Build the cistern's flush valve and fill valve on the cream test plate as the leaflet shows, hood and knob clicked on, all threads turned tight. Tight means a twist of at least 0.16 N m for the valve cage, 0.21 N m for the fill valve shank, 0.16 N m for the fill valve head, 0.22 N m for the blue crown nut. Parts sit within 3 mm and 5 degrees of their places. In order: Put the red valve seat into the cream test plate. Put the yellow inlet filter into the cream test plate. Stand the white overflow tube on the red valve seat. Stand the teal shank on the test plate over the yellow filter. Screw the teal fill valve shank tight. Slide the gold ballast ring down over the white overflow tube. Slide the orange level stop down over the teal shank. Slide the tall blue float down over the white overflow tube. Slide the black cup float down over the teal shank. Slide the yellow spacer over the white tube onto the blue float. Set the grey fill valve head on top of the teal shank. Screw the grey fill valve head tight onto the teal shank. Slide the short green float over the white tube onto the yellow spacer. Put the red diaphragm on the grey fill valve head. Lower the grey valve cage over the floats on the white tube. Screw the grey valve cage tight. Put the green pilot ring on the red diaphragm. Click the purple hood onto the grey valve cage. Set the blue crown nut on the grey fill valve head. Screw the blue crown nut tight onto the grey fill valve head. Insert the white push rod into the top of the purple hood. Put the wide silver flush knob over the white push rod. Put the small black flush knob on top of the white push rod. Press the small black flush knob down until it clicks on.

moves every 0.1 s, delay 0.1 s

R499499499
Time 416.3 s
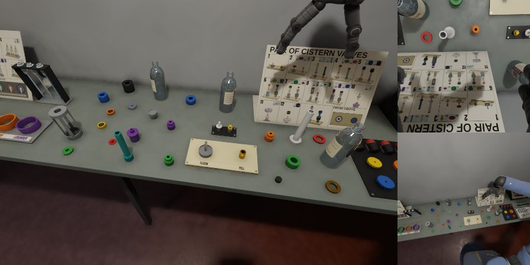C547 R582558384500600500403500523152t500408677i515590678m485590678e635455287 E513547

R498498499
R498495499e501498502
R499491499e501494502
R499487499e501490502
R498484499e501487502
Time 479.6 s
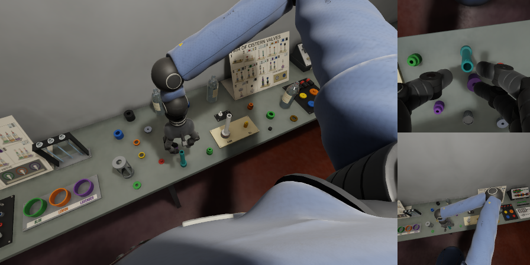C557 R483674346500600500403500474029t500473676i515525678m485525678e568546395 E479557

hold
R499500499
R498503499
R498508499
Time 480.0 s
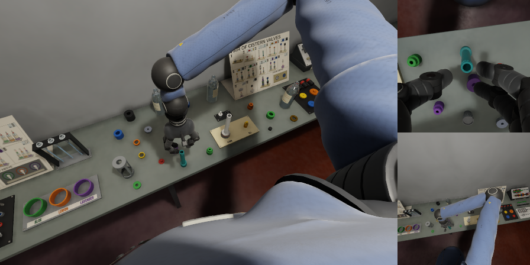C557 R483674346500600500403500475029t500473676i515525678m485525678e568546395 E479557

R499516499
R499522498
R499526498
R499525499e500518499
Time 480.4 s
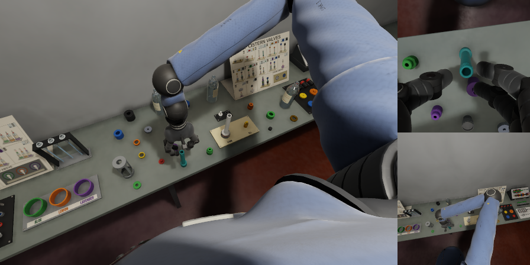C557 R483681346500600500403500474029t500473676i515525678m485525678e567552395 E479557

R499522498
R499517499
R500510498
R500504499
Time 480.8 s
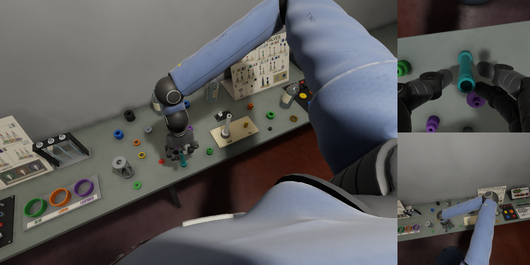C557 R482691346500600500403500474029t500473676i515525678m485525678e566559395 E479557

hold
hold
hold
Rt500504500i500496500m500495500
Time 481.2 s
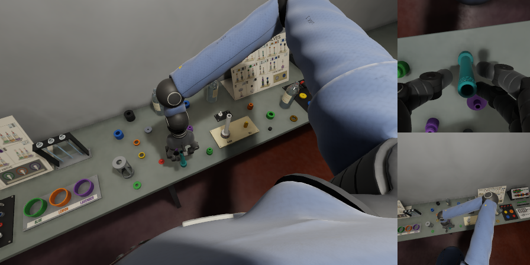C557 R483693346500600500403500474029t500473676i515525678m485525678e566560395 E479557

hold
Rt500504500i500496500m500495500
Rt500504500i500496500m500495500
Rt500504500i500496500m500495500
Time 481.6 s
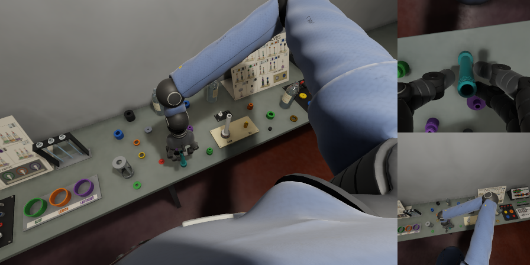C557 R483693346500600500403500474021t500477676i515522678m485520678e566560395 E479557

Rt500504500i500496500m500495500
Rt500504500i500496500m500495500
Rt500504500i500496500m500495500
Rt500501500i500500501m500499499
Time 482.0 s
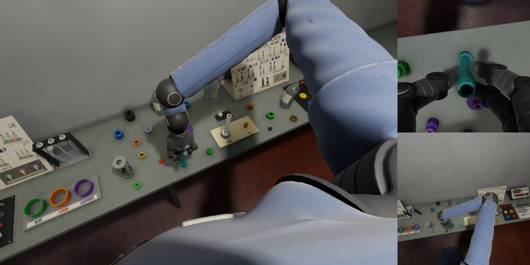C557 R483693346500600500403500474012t500482676i515517678m485515678e566560395 E479557

Rt500503498i500498499m500497498
Rt500504498i500497498m500496498
hold
Rt500505499i500496499
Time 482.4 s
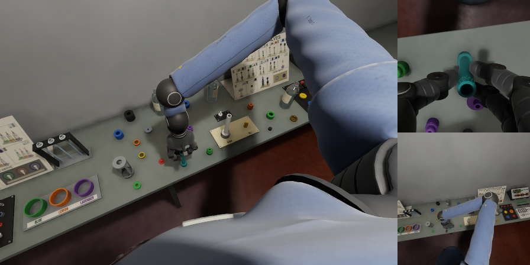C557 R483693346500600500403500474010t500482676i515517678m485514678e566560395 E479557

Ri500497499
R499497498
R499493498
R499486499
